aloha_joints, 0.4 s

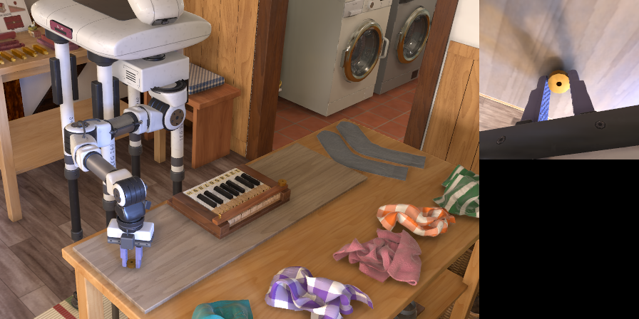R joints 88 95 -86 81 -86 95 -138, 637 -438 29, 0 0 -100, 76 65 0, 25. Torso joints 578. Base. Camera 1625 -1131 1043, -58 64 -50, 71 70 7
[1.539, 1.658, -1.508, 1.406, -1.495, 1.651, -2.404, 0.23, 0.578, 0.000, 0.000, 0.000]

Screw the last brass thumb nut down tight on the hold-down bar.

[1.531, 1.726, -1.442, 1.466, -1.430, 1.718, -2.461, 0.19, 0.578, 0.000, 0.000, 0.000]
